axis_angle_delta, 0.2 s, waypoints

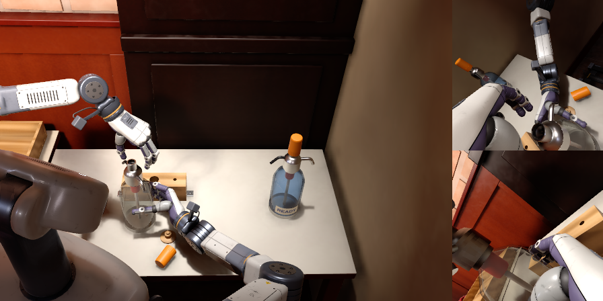R 514 186 871, -34 94 0, 94 34 0, 89, tips 15 -8 124, 21 97 127, 4 96 126, -13 96 123, -28 104 102. L 519 188 1020, 0 0 -100, -12 99 0, 59, tips 14 -8 125, 24 -83 126, 6 -82 126, -9 -41 66, -22 -39 60. Base. Camera -170 -382 1884, 66 30 -69, 44 -90 4

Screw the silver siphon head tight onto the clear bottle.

right position: -0.1 0.1 0.0; rotation: 0.33 0.26 0.91 0.1; gripper: 7.4; thumb: -0.2 2.7 0.3; index: 0.0 -0.7 0.2; middle: 0.1 -1.6 0.0; ring: 0.0 -0.6 0.0; little: 0.0 0.0 0.0
left position: 1.2 1.5 2.6; rotation: -0.01 -0.01 1.00 2.5; gripper: 5.1; thumb: 0.1 -0.2 0.0; index: 0.0 0.6 -0.1; middle: 0.0 0.7 0.0; ring: 0.0 0.0 0.0; little: 0.0 0.0 0.0
base: 0.0 0.0 0.0
